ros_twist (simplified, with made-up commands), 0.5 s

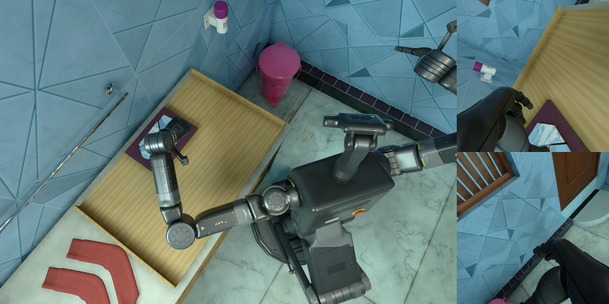R 383 -377 367, 80 -5 -59, -28 -92 -29, 96, tips 15 -12 123, 21 106 124, 4 106 125, -13 107 122, -28 104 102. L 440 475 147, 27 20 -94, -52 85 3, 47, tips 15 -4 124, 15 -89 125, 7 -44 74, -10 -40 66, -21 -39 59. Base. Camera -20 391 1103, 33 -8 -94, -30 -95 -3

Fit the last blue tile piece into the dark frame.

right_twist: {linear: {x: 0.000, y: 0.000, z: 0.000}, angular: {x: 0.00, y: 0.00, z: 0.00}}
right_gripper: {position: 0.096}
right_thumb: {thumb_x: 0.000, thumb_y: 0.000, thumb_z: 0.000}
right_index: {index_x: 0.000, index_y: 0.000, index_z: 0.000}
right_middle: {middle_x: 0.000, middle_y: 0.000, middle_z: 0.000}
right_ring: {ring_x: 0.000, ring_y: 0.000, ring_z: 0.000}
right_little: {little_x: 0.000, little_y: 0.000, little_z: 0.000}
left_twist: {linear: {x: -0.010, y: -0.006, z: -0.007}, angular: {x: -0.03, y: 0.05, z: 0.05}}
left_gripper: {position: 0.047}
left_thumb: {thumb_x: 0.000, thumb_y: 0.000, thumb_z: 0.000}
left_index: {index_x: 0.000, index_y: 0.000, index_z: 0.000}
left_middle: {middle_x: 0.000, middle_y: 0.000, middle_z: 0.000}
left_ring: {ring_x: 0.000, ring_y: 0.000, ring_z: 0.000}
left_little: {little_x: 0.000, little_y: 0.000, little_z: 0.000}
cmd_vel: {linear: {x: 0.000, y: 0.000}, angular: {z: 0.000}}
